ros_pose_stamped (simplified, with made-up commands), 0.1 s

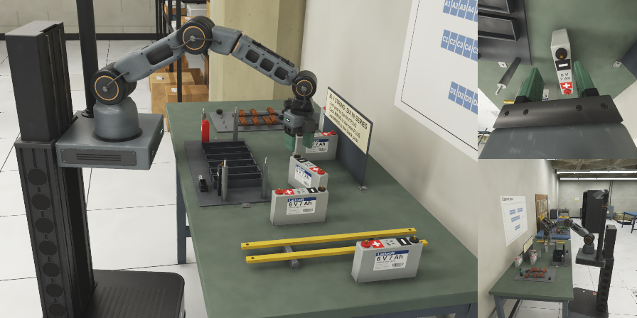R 634 -98 144, -1 0 -100, 86 50 -1, 54. Base. Camera 449 -1491 739, 0 91 -42, 100 1 4
pose: {position: {x: 0.6343, y: -0.0979, z: 0.1440}, orientation: {x: -0.498, y: -0.867, z: 0.003, w: 0.002}}
gripper: {position: 0.0540}
base: {forward: 0.0000, left: 0.0000, turn_left: 0.000}

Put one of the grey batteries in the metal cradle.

pose: {position: {x: 0.6482, y: -0.1136, z: 0.1439}, orientation: {x: -0.498, y: -0.867, z: 0.002, w: 0.002}}
